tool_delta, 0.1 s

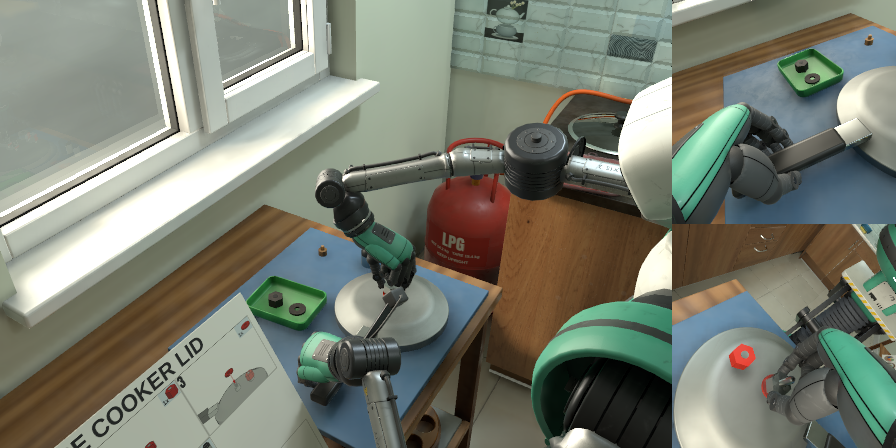R 82 739 893, 1 100 0, 95 -1 -30, 11, tips 16 29 124, 16 64 125, 7 45 63, -10 43 56, -22 42 51. L -15 774 725, 19 91 37, 84 4 -54, 26, tips 15 -25 124, 22 -66 126, 4 -66 125, -12 -65 122, -27 -63 109. Base. Camera 819, -1 56 83, 100 3 0

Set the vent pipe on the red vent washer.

R500500501500500555489t502520494i503481493m500500500r500500500l501499500 L500500501500500500485t502469489i499517495m499506498r500502499l500502499 B500500500
